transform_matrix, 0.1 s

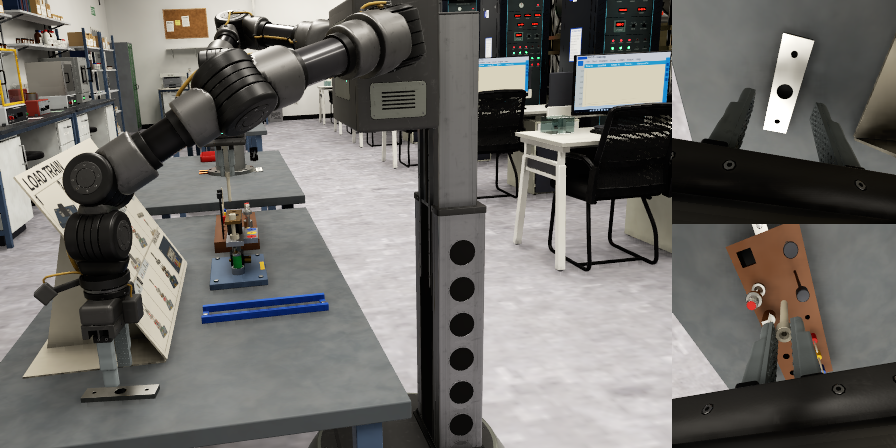R 419 -272 963, 0 0 -100, 100 -6 0, 14. L 576 538 807, 0 1 -100, -11 -99 -1, 55. Base. Camera 351 1436 1242, -13 -96 -25, -99 14 -5
right matrix: 0.065 0.998 0.003 0.419 0.998 -0.065 0.005 -0.272 0.005 0.003 -1.000 0.963; gripper: 0.014
left matrix: 0.994 -0.110 0.004 0.576 -0.110 -0.994 0.008 0.538 0.003 -0.008 -1.000 0.807; gripper: 0.055
base: 0.000 0.000 0.000

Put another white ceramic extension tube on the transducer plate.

right matrix: -0.071 0.997 -0.003 0.394 0.997 0.071 -0.001 -0.232 -0.001 -0.003 -1.000 0.995; gripper: 0.000
left matrix: 0.994 -0.110 0.004 0.576 -0.110 -0.994 0.007 0.538 0.003 -0.008 -1.000 0.806
